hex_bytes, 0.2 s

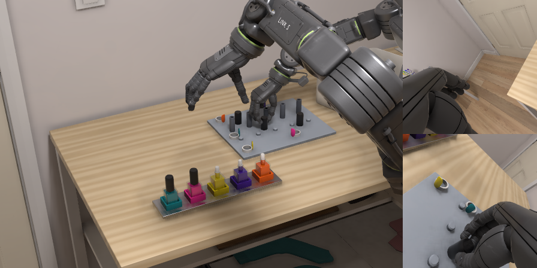R 141 950 1696, 0 100 0, -94 0 -34, 15, tips 13 24 104, 20 53 105, 5 52 105, -8 34 55, -18 33 50. L 8 581 1114, 0 100 0, 100 0 2, 81, tips 13 10 103, 18 -89 104, 3 -90 105, -11 -90 102, -24 -88 86. Base. Camera 993, -2 51 86, 100 4 0

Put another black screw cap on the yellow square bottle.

8018016F6800800800FE98028018038008008008008008008008007F38068007F4800800800800800800000800800800800800800800800800800800800800800800800800800
